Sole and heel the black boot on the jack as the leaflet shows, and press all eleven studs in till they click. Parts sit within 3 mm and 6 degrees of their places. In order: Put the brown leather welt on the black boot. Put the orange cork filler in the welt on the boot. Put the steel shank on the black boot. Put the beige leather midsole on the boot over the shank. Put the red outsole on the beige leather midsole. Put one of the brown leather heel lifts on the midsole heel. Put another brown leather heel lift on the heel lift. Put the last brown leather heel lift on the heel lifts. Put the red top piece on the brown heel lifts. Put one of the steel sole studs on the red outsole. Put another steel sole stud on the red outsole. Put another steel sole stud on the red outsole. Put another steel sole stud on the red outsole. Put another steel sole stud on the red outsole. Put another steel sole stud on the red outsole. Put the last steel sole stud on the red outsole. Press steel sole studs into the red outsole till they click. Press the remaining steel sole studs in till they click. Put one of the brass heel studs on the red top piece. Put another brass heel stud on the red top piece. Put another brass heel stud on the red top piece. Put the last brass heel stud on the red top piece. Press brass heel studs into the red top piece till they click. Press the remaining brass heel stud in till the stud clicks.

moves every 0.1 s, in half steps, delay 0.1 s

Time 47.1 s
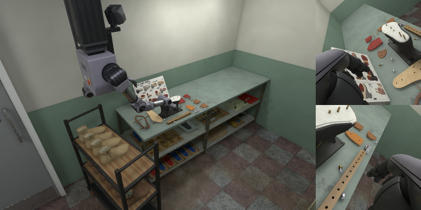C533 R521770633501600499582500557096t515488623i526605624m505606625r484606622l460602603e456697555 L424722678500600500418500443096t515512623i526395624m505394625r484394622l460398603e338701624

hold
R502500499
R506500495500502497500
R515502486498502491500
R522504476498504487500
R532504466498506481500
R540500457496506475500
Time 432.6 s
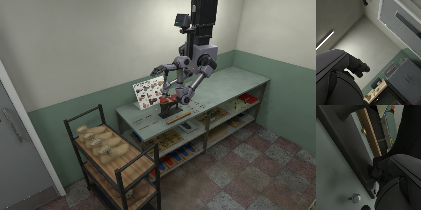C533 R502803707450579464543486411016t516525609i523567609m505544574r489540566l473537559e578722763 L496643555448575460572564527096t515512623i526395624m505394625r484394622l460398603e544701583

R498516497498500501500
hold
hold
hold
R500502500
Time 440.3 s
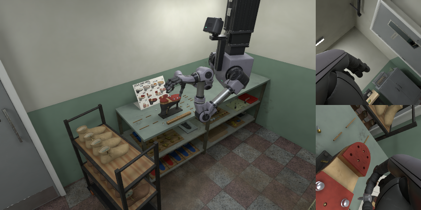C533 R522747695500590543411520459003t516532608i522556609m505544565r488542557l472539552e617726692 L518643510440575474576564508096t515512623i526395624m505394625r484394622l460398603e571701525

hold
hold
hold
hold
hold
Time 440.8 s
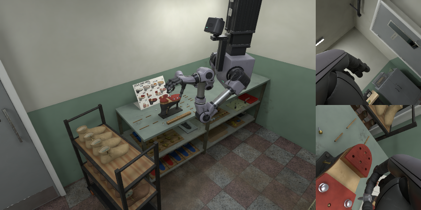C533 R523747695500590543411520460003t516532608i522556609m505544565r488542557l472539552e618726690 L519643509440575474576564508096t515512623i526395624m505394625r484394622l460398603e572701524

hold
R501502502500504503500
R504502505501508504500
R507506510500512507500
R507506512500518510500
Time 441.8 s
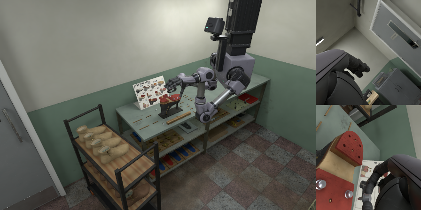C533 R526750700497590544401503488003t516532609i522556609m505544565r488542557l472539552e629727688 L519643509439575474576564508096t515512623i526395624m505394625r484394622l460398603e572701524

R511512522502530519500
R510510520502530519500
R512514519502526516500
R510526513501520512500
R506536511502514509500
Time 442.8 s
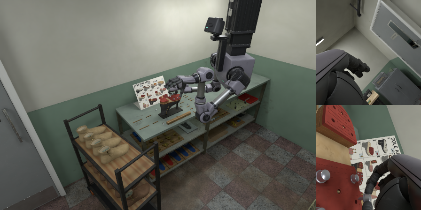C533 R529760706495588546402486515003t516532609i522556609m505544565r488542557l472539552e636728683 L519643509439575474576564508096t515512623i526395624m505394625r484394622l460398603e572701524

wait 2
R500502500503500500500
R501502502504500499500
R502504503506500498500
R501504504506500498500
R501506502506500498500
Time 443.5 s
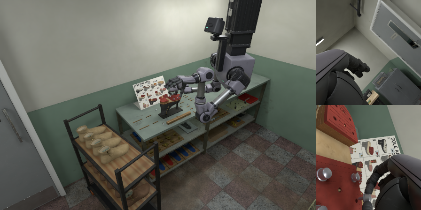C533 R530760707496587549402487515003t516532609i522556609m505544565r488542557l472539552e636728682 L519643509439575474576564508096t515512623i526395624m505394625r484394622l460398603e572701524

R500506500
hold
hold
R501502502
hold
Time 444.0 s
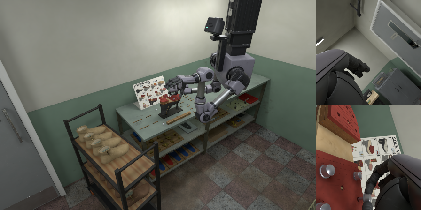C533 R530761707496586551402487515003t516532609i522556609m505544565r488542557l472539552e636728681 L519643509439575474576564508096t515512623i526395624m505394625r484394622l460398603e572701524

R500502500
R500502500
hold
R500504500
R500500500i500497498
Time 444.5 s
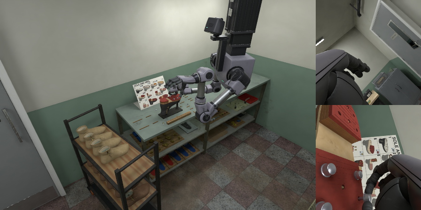C533 R530762707496586551402487515003t515532608i522556609m505544565r488542557l472539552e636728681 L519643509439575474576564508096t515512623i526395624m505394625r484394622l460398603e572701524

hold
hold
hold
hold
hold
R500494500
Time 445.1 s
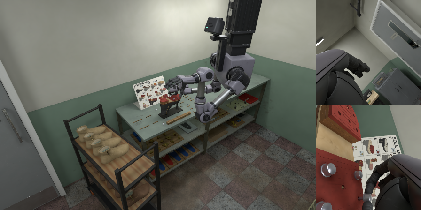C533 R530761707496586551402487515003t516532608i522556609m505544565r488542557l472539552e636728681 L519643509439575474576564508096t515512623i526395624m505394625r484394622l460398603e572701524

R500490500
hold
R500496500
hold
hold
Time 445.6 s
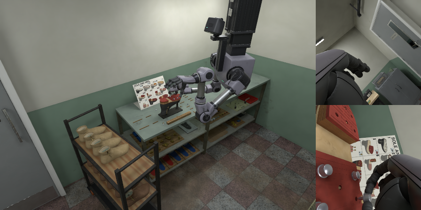C533 R530760707496586551402487515003t516532608i522556609m505544565r488542557l472539552e636728682 L519643509439575474576564508096t515512623i526395624m505394625r484394622l460398603e572701524

hold
R499502498504500499500
R499504498
R500504497504500499500
R500504500504500499500
R500504500
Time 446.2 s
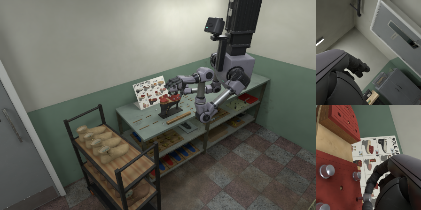C533 R530760707497585553402487514003t516532608i522556609m505544565r488542557l472539552e636729680 L519643508439575474576564508096t515512623i526395624m505394625r484394622l460398603e572701524

hold
R502502499
R502504499
hold
R500502500
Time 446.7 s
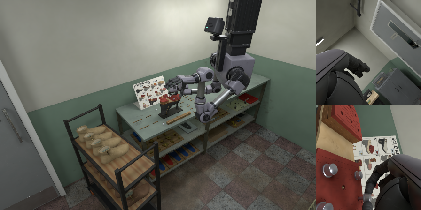C533 R530761707497584554402487514003t516532608i522556609m505544565r488542557l472539552e636729679 L519643509439575474576564508096t515512623i526395624m505394625r484394622l460398603e572701524

R500502500
R500504500
R500500500
hold
hold
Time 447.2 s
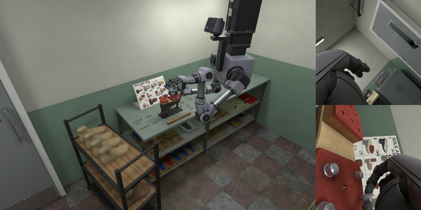C533 R530761707497584554402487514003t515532608i522556609m505544565r488542557l472539552e636729679 L519643509439575474576564508096t515512623i526395624m505394625r484394622l460398603e572701524

hold
hold
hold
hold
R500494500
R500490500
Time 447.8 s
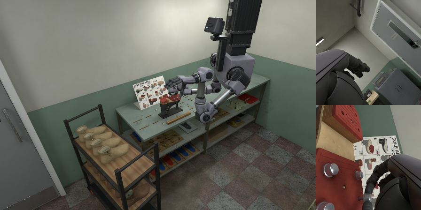C533 R530761707497584554402487514003t516532608i522556609m505544565r488542557l472539552e636729679 L519643509439575474576564508096t515512623i526395624m505394625r484394622l460398603e572701524

hold
Rt501505497i500497499
hold
hold
R498498501503500500500
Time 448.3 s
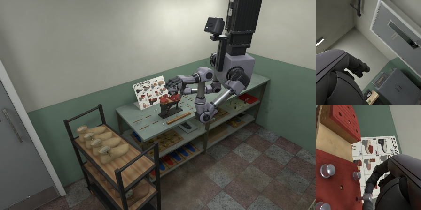C533 R530760707497584554402487514003t516533608i522557610m505544565r488542557l472539552e635729679 L519643509439575474576564508096t515512623i526395624m505394625r484394622l460398603e572701524

R498500501506500501500
R498502501509500498500
R500502503512500499500
R498502501512500499500
R498502501510500500500
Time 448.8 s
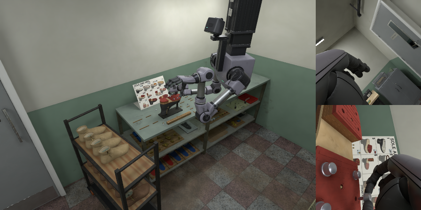C533 R529760707498579561402487513003t516533607i522557610m505544565r488542557l472539552e635730677 L519643509439575474576564508096t515512623i526395624m505394625r484394622l460398603e572701524

R498504501
R498504501503500500500
Rt501503499i500495498
R500502500
hold
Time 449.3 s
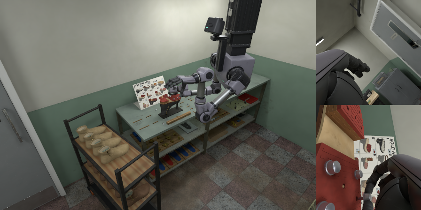C533 R529761708497578563402486513003t516532608i522556610m505544565r488542557l472539552e635730676 L519643509439575474576564508096t515512623i526395624m505394625r484394622l460398603e572701524

hold
R500502500
hold
R500504500
hold
R500502500
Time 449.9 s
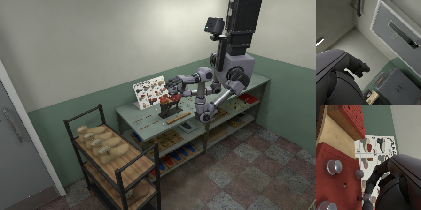C533 R529762708497578563402486513003t516532608i522556610m505544565r488542557l472539552e635730676 L519643509439575474576564508096t515512623i526395624m505394625r484394622l460398603e572701524

R502502499
R500504497
R500506497
hold
hold
